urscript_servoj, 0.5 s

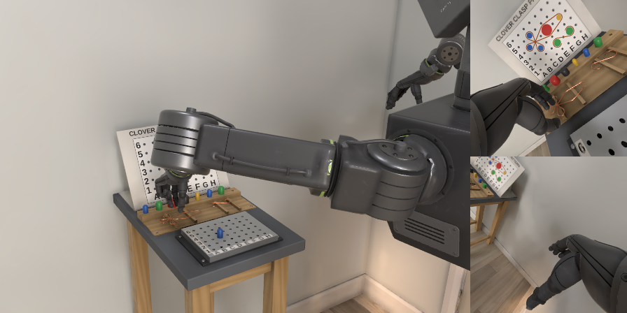R joints -60 78 87 125 85 -81 24, 388 -416 1033, 0 0 -100, 100 0 0, 81, tips 13 -10 103, 18 89 104, 3 90 105, -11 90 102, -24 88 86. L joints 102 41 -122 89 70 -39 52, 625 202 849, -2 -1 -100, -98 18 1, 23, tips 12 -22 104, 20 -57 105, 5 -57 105, -9 -34 55, -18 -33 48. Torso joints 642. Base. Camera -249 802 1378, 69 -63 -35, -67 -74 1
servoj([-1.0477, 1.3624, 1.5177, 2.1865, 1.4910, -1.4147, 0.4130]) # right
rq_move(0) # right
set_thumb([0.013, -0.010, 0.103]) # right
set_index([0.018, 0.089, 0.104]) # right
set_middle([0.003, 0.090, 0.105]) # right
set_ring([-0.011, 0.090, 0.102]) # right
set_little([-0.024, 0.088, 0.086]) # right
servoj([1.7774, 0.7230, -2.1234, 1.5479, 1.2261, -0.6758, 0.9002]) # left
rq_move(182) # left
set_thumb([0.012, -0.022, 0.104]) # left
set_index([0.020, -0.057, 0.105]) # left
set_middle([0.005, -0.057, 0.105]) # left
set_ring([-0.009, -0.034, 0.055]) # left
set_little([-0.018, -0.033, 0.048]) # left
set_torso([0.642])
set_base([0.000, 0.000, 0.0000])

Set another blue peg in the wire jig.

servoj([-1.0483, 1.3594, 1.5169, 2.1884, 1.4908, -1.4130, 0.4122]) # right
servoj([1.5826, 0.4733, -1.9588, 0.8448, 1.6916, -0.6590, 0.2447]) # left
set_thumb([0.013, -0.022, 0.104]) # left
set_little([-0.018, -0.033, 0.049]) # left
